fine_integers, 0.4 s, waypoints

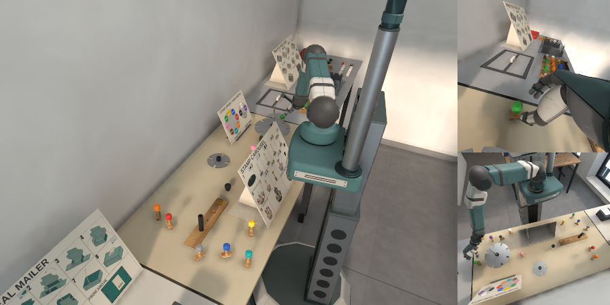R 259 -638 101, 45 -14 -88, -31 -95 0, 44, tips 15 17 124, 24 76 126, 6 76 125. Base. Camera 59 1140 1139, 24 -76 -61, -95 -31 1
25907,-63825,10115,29422,-4648,7429,4374,1502,1742,12445,2361,7612,12559,638,7619,12539,0,0,0

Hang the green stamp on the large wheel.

27849,-64398,7610,29490,-4320,7455,4450,1516,1675,12446,2358,7620,12558,636,7706,12606,-1,-2,0
